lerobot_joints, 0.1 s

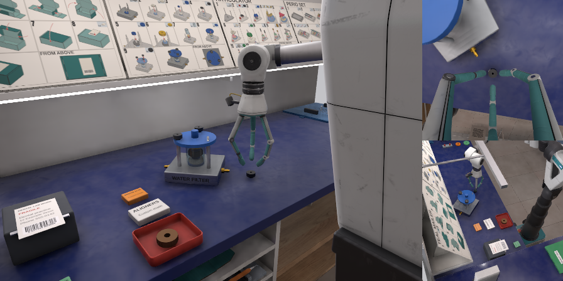R joints 72 60 -83 96 -100 83 -35, 498 -290 55, 0 0 -100, -31 -95 0, 38, tips 0 -25 200, 22 13 199, -21 13 200. Torso joints 452. Base. Camera -56 272 408, 75 -56 -35, -60 -80 -2
{"j1.pos": 72.5, "j2.pos": 60.0, "j3.pos": -82.5, "j4.pos": 96.1, "j5.pos": -100.0, "j6.pos": 83.3, "j7.pos": -35.5, "grip.pos": 22, "thumb_x.pos": 0.0, "thumb_y.pos": -25.2, "thumb_z.pos": 199.8, "index_x.pos": 21.9, "index_y.pos": 12.8, "index_z.pos": 199.4, "middle_x.pos": -21.5, "middle_y.pos": 13.0, "middle_z.pos": 199.8, "t1.pos": 451.7, "forward.pos": 0.0, "left.pos": 0.0, "turn_left.pos": 0.0}

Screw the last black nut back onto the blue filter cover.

{"j1.pos": 71.6, "j2.pos": 59.9, "j3.pos": -82.8, "j4.pos": 95.8, "j5.pos": -100.5, "j6.pos": 82.2, "j7.pos": -35.5, "grip.pos": 21, "thumb_x.pos": 0.0, "thumb_y.pos": -25.1, "thumb_z.pos": 199.8, "index_x.pos": 21.4, "index_y.pos": 13.2, "index_z.pos": 199.3, "middle_x.pos": -21.6, "middle_y.pos": 13.0, "middle_z.pos": 199.7, "t1.pos": 451.6, "forward.pos": 0.0, "left.pos": 0.0, "turn_left.pos": 0.0}
